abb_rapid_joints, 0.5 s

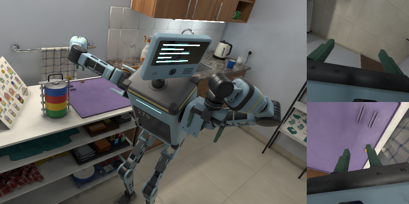R joints 150 58 71 78 -108 -85 22, -19 -774 178, 0 1 -100, 33 -94 0, 40. L joints 30 123 40 113 -41 109 -137, 305 342 425, 0 0 -100, 0 100 0, 110. Torso joints 386. Base. Camera 1034 492 921, -76 -41 -50, -56 80 20
T_ROB_R: MoveAbsJ [150.4,58.2,71.1,78.3,-107.9,-85.1,22.4], vmax, fine, tool0;
T_ROB_R: g_MoveTo 40.5;
T_ROB_L: MoveAbsJ [30.3,122.7,40.4,112.7,-40.7,108.6,-136.9], vmax, fine, tool0;
T_ROB_L: g_MoveTo 110.0;
Set_torso [386.3];
Set_base [0.0,0.0,0.0];

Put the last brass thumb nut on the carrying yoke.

T_ROB_R: MoveAbsJ [150.5,68.9,71.3,66.4,-104.5,-84.0,2.7], vmax, fine, tool0;
T_ROB_L: MoveAbsJ [30.3,122.8,40.5,112.6,-40.7,108.6,-136.9], vmax, fine, tool0;
